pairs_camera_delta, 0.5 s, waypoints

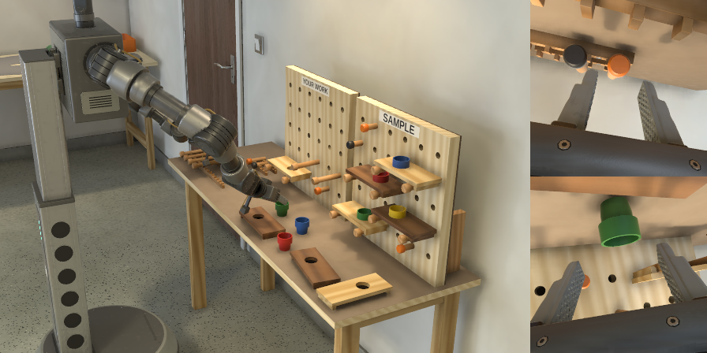R 35 79 2428, 47 29 84, -82 -21 53, 72. L -114 -86 2903, 75 36 55, -44 -34 83, 41. Base. Camera 1076, -1 -93 -38

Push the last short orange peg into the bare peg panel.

R: position x=-3 y=+4 z=+3 rotation rx=+0.3 ry=-0.6 rz=+0.0 | L: position x=+45 y=+20 z=+33 rotation rx=+0.0 ry=+0.3 rz=+0.0 | base forward=+0 left=+0 turn_left=+0.0
